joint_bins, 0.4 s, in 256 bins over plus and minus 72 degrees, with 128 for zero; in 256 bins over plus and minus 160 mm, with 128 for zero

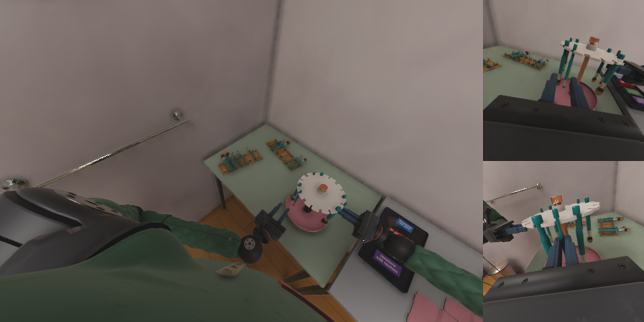R joints 22 72 -66 116 13 34 34, 533 -245 928, 33 94 0, 94 -33 0, 8. L joints 12 38 -78 132 -63 -62 80, 450 -25 929, 93 -35 -7, -35 -94 -1, 25. Torso joints 811. Base. Camera 129 26 1566, 59 25 -77, 38 -92 0

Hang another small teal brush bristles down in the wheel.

128 127 128 128 128 127 128 12 128 128 128 128 128 128 128 58 128 128 128 128
